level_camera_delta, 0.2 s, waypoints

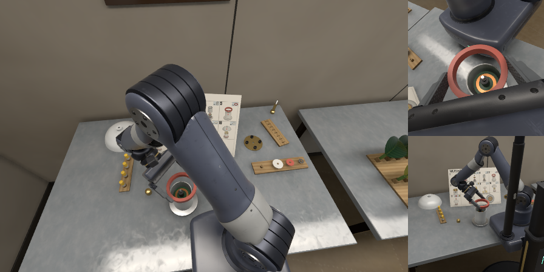R -81 581 228, 67 60 -44, -54 0 -84, 102. Base. Head -7 53. Camera 749, 0 80 60, 100 0 0

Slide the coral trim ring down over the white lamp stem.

R492521499500501500491 B500500500
